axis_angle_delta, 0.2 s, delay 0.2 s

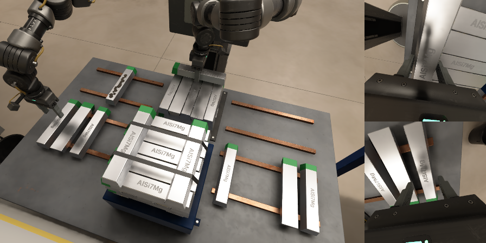R 606 -526 96, -1 0 -100, 0 -100 0, 62. L 234 -2 130, 0 1 -100, 100 -1 0, 54. Base. Camera 936 121 788, -54 -15 -83, -29 96 2

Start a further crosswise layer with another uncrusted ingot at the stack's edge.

right position: 0.1 0.0 -5.7; rotation: -0.06 -0.81 0.59 0.9
left position: 0.0 0.0 -0.8; gripper: 4.4
base: 0.0 0.0 0.0
